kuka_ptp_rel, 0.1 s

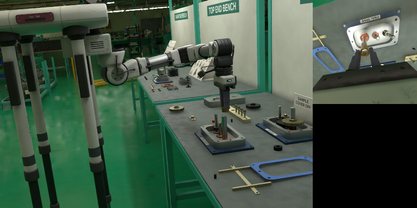R joints -15 96 82 102 83 97 93, 648 -295 983, 1 0 -100, 0 100 0, 26. Torso joints 636. Base. Camera 219 -1480 1309, 13 96 -23, 98 -15 -9

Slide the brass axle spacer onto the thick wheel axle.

PTP_REL {A1 -0.09, A2 0.15, A3 0.15, A4 0.28, A5 -0.11, A6 -0.21, A7 -0.18}
GRIP(0.0)
